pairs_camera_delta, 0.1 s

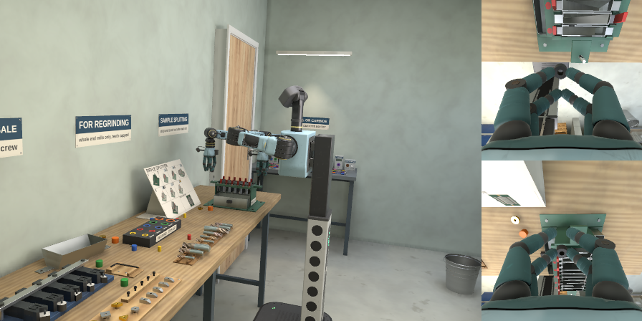R -193 52 2475, -5 99 14, 28 -12 95, 13, tips 19 -15 131, 19 14 131, -19 15 131, -19 -15 131. L 126 80 2382, -5 99 14, 29 -12 95, 14, tips 18 13 131, 19 -17 131, -19 -7 128, -19 6 128. Base. Camera 623, 5 -99 -14

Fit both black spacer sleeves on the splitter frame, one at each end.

R: position x=+0 y=+0 z=-1 rotation rx=+0.1 ry=+0.0 rz=-0.1 grip=+1 thumb thumb_x=+0 thumb_y=+0 thumb_z=+0 index index_x=+0 index_y=+0 index_z=+0 middle middle_x=+0 middle_y=-19 middle_z=-8 ring ring_x=+0 ring_y=+19 ring_z=-9 | L: position x=-1 y=+0 z=-1 rotation rx=+0.1 ry=+0.0 rz=-0.1 grip=-14 thumb thumb_x=+0 thumb_y=-4 thumb_z=-1 index index_x=+0 index_y=+8 index_z=-2 middle middle_x=+0 middle_y=-1 middle_z=+1 ring ring_x=+0 ring_y=+1 ring_z=+1 | base forward=+1 left=-21 turn_left=+0.0
